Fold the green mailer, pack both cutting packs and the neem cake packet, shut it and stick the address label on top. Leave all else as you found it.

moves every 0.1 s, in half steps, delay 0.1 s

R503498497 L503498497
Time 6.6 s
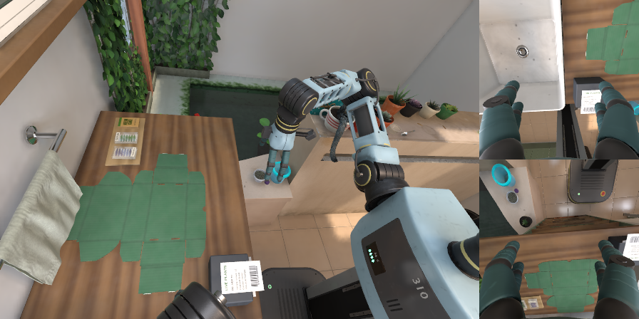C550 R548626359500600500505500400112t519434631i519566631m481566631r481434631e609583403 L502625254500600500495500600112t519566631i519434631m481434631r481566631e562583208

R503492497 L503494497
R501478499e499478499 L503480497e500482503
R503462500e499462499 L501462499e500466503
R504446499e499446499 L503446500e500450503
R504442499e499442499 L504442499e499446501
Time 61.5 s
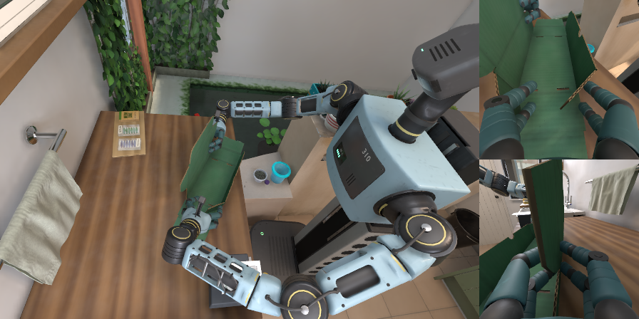C550 R501669402479511403402501521000t519494629i519506629m481507630r481495630e588646453 L505677341528559576594500466066t519542631i519460631m481455631r481539631e559631269

Lm500504500
Lt500496500
hold
hold
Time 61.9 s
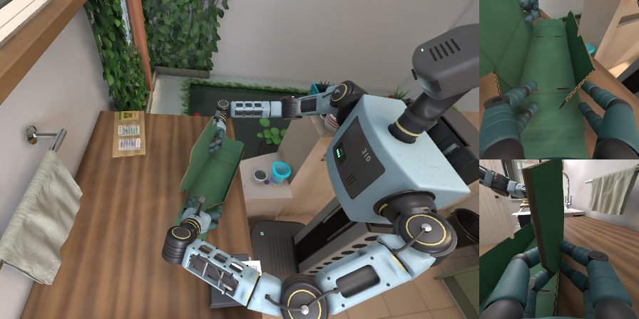C550 R501669402479511403402501521000t519494629i519506629m481507630r481495630e588646453 L505677341528559576594500465064t519540631i519460631m481459631r481539631e558631269

hold
hold
hold
Ri500461468r500541459
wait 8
Lt500498499
hold
hold
hold
hold
hold
Lt500499501
hold
hold
hold
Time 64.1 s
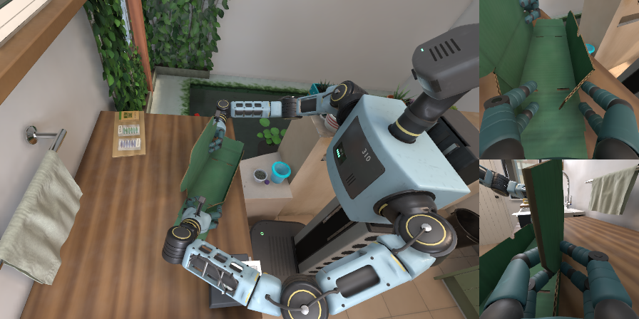C550 R501669402479511403402501521000t519494629i519506629m481507630r481495630e588646453 L505677341528559576594500466064t518540631i519460631m481460631r481539631e559631269

Ri500462469r500541458
hold
hold
hold
hold
hold
hold
hold
hold
hold
hold
hold
hold
hold
Lt501499500
hold
hold
hold
hold
hold
Lt500498500
Ri500462470r500541457
hold
hold
hold
hold
hold
hold
hold
hold
hold
hold
Lt499499500
hold
hold
hold
hold
hold
Lt501498500
hold
hold
Rt500524486m500458459r500541456
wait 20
Ri500463471r500542455
hold
hold
hold
hold
hold
hold
Lt501499500
hold
hold
hold
hold
hold
Lt500498500
hold
hold
L497496473500494500500t499498500e505492482
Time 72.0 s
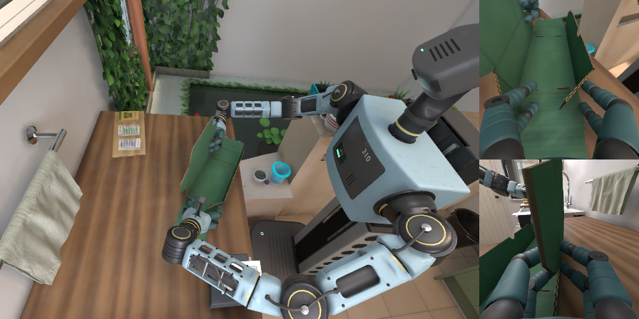C550 R501669402479511403402501521000t519494629i519506629m481507630r481495630e588646453 L505677341528559576594500466064t519540631i519460631m481460631r481539631e559631269

L493494446500488500500e512490464
L492492422
L497490415500492500500t500499500i500505500m500505500r500495500
L506494428t500501500
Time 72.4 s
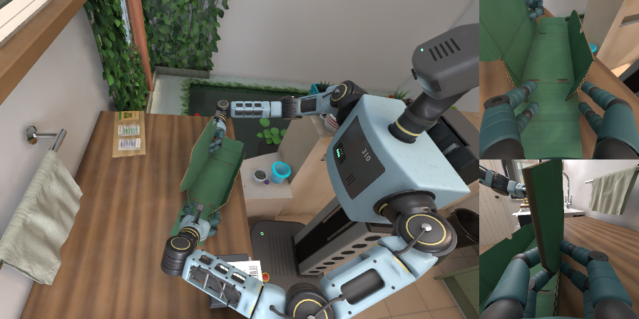C550 R501669402479511403402501521000t519494629i519506629m481507630r481495630e587646453 L503677333524559577595500470062t518539631i519460631m481460631r481539631e560630265

L513496447i500511500m500511500r500489500
L518500467t500496500i500503500m500504500r500497500
L518502478t500491499i500508499m500508499r500492499
L517502486t500490500i500505500m500505500r500495500
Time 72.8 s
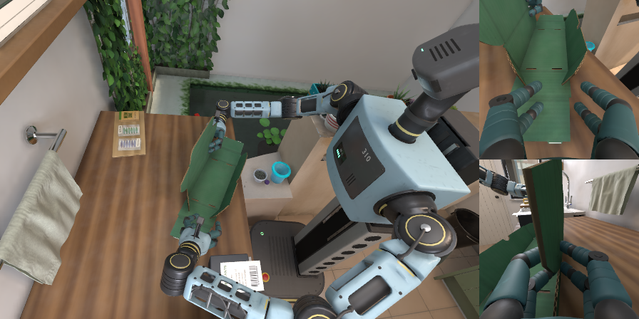C550 R501669402479511403402501521000t519494629i519506629m481507630r481495630e587646453 L505676325523559578596500471054t518538631i519467631m481467631r481532631e563629259

L516502488t500489500r500495500
L512502492t500495500i500505500m500504500r500496500
Lt500496500m500504500r500497500
L504500499t500497500i500507499m500507499r500493499
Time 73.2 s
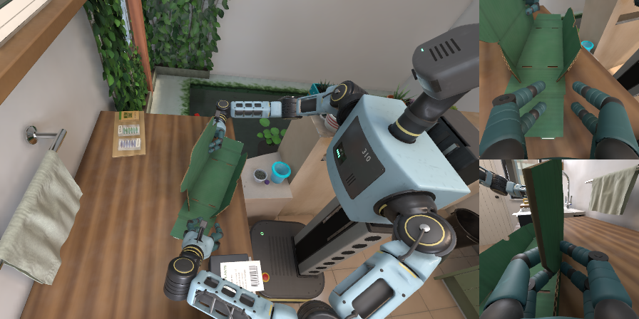C550 R501669402479511403402501521000t519494629i519506629m481507630r481495630e587646453 L507677323523559578596500471038t518527631i519473631m481473631r481527631e565629256

Lt500498500i500501500m500502500r500499500
Ri500463472m500458458r500542454 Lt500496499i500507499m500506499r500493499
Lt500501500i500498500m500499500r500502500
L503500503t501500500i500500501r500500501
L507504519t500500501i500498501m500499501r500502501
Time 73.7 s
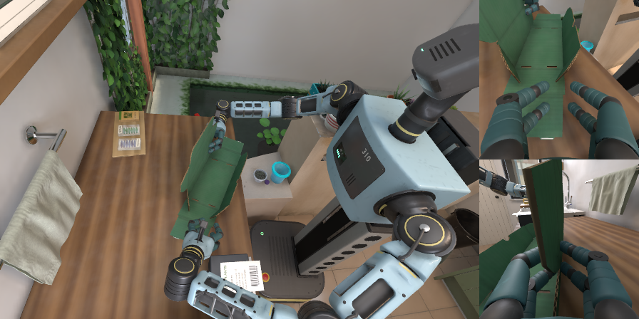C550 R501669402479511403402501521000t519494629i519506630m481507630r481495630e587646453 L507677323523559578596500471030t518524630i519478630m481477630r481522631e565629256

L512508539500498500500t500501500i500500501r500500501
L514508553t500497499i500506498m500506499r500494498
L510506560500494500500t500499500i500501500m500501500r500499500
L498500559500486500500
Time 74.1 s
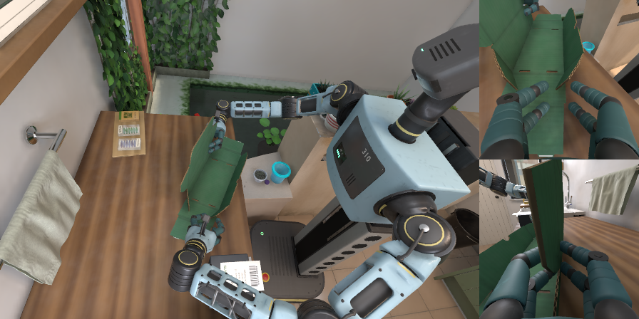C550 R501669402479511403402501521000t519494629i519506630m481507630r481495630e587646453 L508678329523559578596500472029t519523630i519478631m481478631r481521631e565630257

L486496558500476500500
L486494558500468500500r500502500e503502497
L493494559500466500500
L508496561501472501500
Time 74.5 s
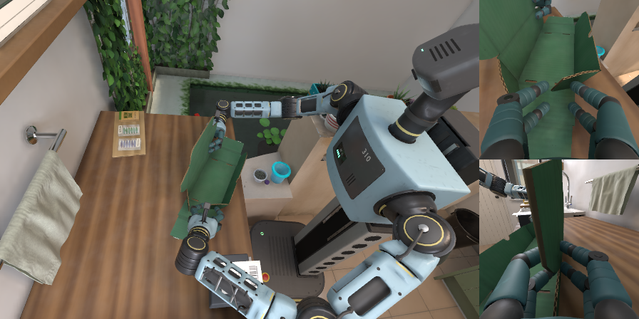C550 R501669402479511403402501521000t519494629i519506630m481507630r481495630e587646453 L507678338513559580599500484030t518523631i519478631m481478631r481523631e565632258

L519500559
L524502549
L522502535500500500500
hold
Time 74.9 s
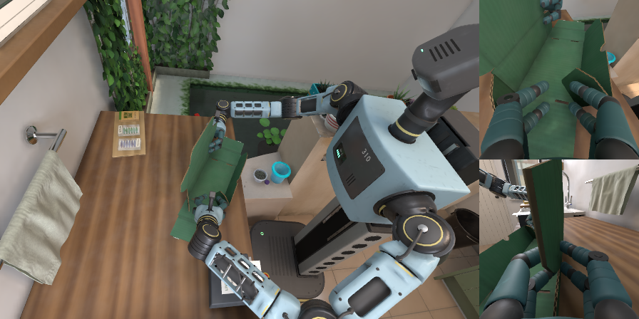C550 R501669402479511403402501521000t519494629i519506630m481507630r481495630e587647453 L509678347505559581600500493029t518523631i519478631m481478631r481523631e566632257

L508500509t500500501
hold
hold
Lt500501500
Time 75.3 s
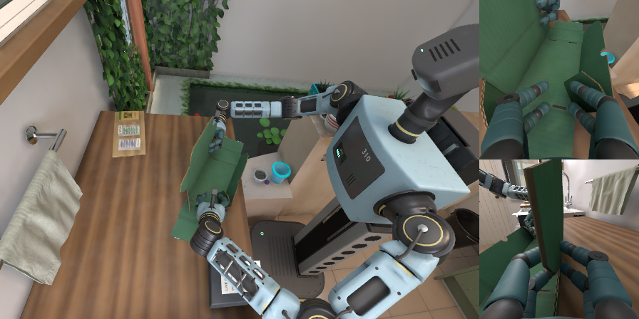C550 R501669402479511403402501521000t519494629i519506630m481507630r481495630e587647453 L510678349506559580600500492029t518522632i519478631m481478631r481522631e566633258

hold
L502500496r500502501
L492498474501504501500
L482496446501508501500t500502500i500498500m500498500r500503501
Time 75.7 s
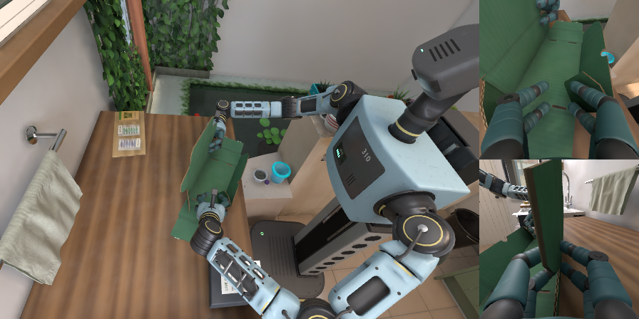C550 R501669402479511403402501521000t519494629i519506630m481507630r481495630e587647453 L510678349507559580600500492029t518523631i519478631m481478631r481522631e566633258

L471494423500516500500
L467494413500520500500t501507500i500494500m500494501r500505500
L459496415500524500500t500505500
L450496424500524500500t500505500i500495500m500495500r500505500
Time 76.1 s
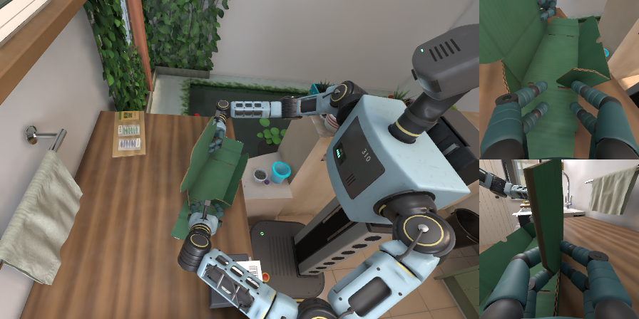C550 R501669402479511403402501521000t519494629i519506630m481507630r481495630e587647453 L505677337513559580599500484036t519527631i519474631m481475631r481526631e566632258

L439498444500522500500t500510500i500489500m500488500r500511500
L435500466500516500500i500490500
L451500483500510500500
hold
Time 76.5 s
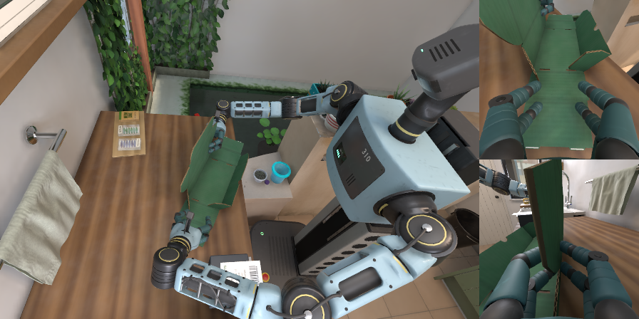C550 R501669402479511403402501521000t519494629i519506630m481507630r481495630e588647453 L496677329522558578596500473055t519536631i519465631m481464631r481535632e558629267

L490498498
hold
hold
hold
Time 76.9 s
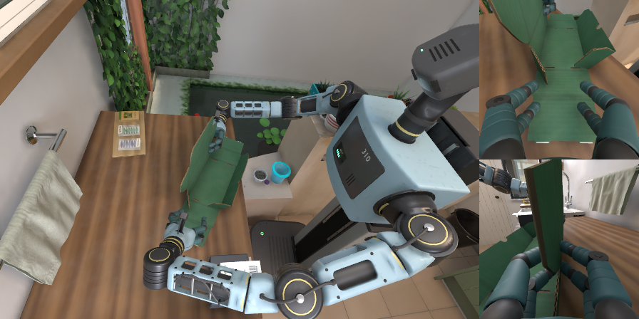C550 R501669402479511403402501521000t519494629i519506630m481507630r481495630e588647453 L493677328523559578596500472059t519538631i519463631m481462631r481537631e555627273

L504502521t500499500i500501500m500501500r500499500
L506506541t500496499i500507499m500507499r500493499
Rt499524487i500463473r500542453 L517506556t500499500i500501500m500501500r500499500
L528504556t500495499i500508499m500508499r500492499e509510489
L542500548t500501500i500498500m500499500r500502500
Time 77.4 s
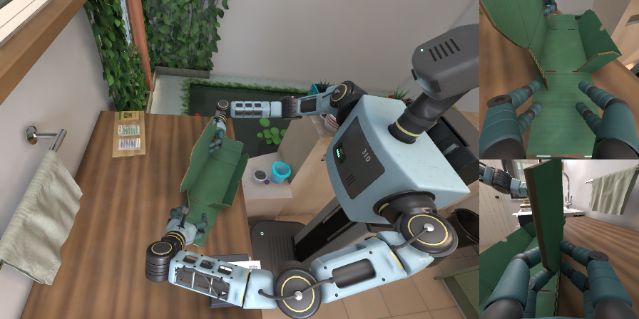C550 R501669402479511403402501521000t519494629i519506630m481507630r481495630e588647453 L494678333523559578596500472053t519535631i519466631m481465631r481534631e555628275

L551498543
L551498545t500502500
L541498552i500497500
L527498560
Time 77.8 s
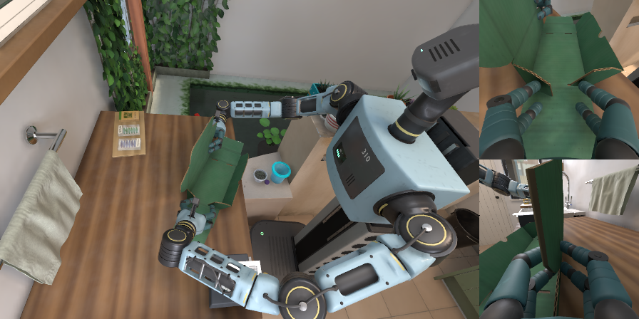C550 R501669402479511403402501521000t518494630i519506630m481507630r481495630e587647453 L501678341522559577596500472055t519536631i519465631m481465631r481535631e558630269

L514498564
L505498555
L500500544t500500501i500500501
L499500525i500500501
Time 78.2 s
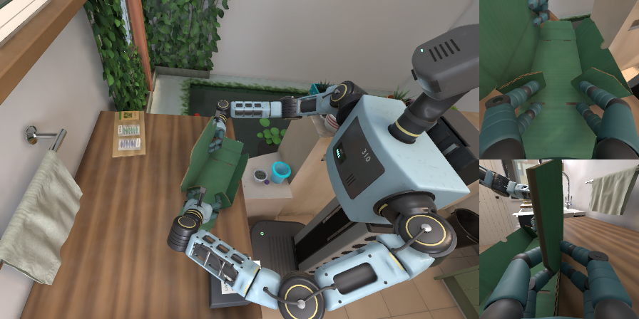C550 R501669402479511403402501521000t518494630i519506630m481507630r481495630e587647453 L504678350523559578596500472056t519536631i519463631m481465631r481536631e558631272

hold
Lt499500500
hold
hold
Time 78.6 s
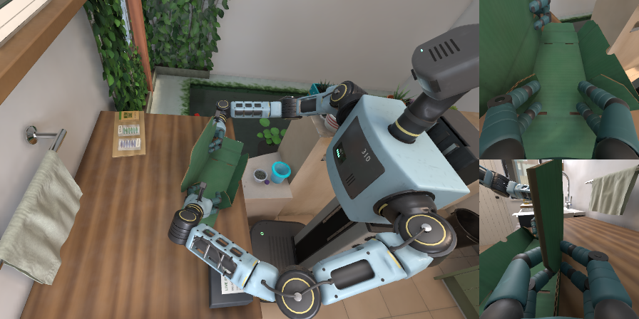C550 R501669402479511403402501521000t518494630i519506630m481507630r481495630e587647453 L503678353523559578596500472055t518536631i519464632m481465631r481536631e557631274

L499498490t500498500i500504500m500504500r500496500
L496498481t501493499i500511498m500511499r500489499
L494498473t501488498i500518496m500518497r500482497
L492498471t500486497i500519495m500520495r500480495
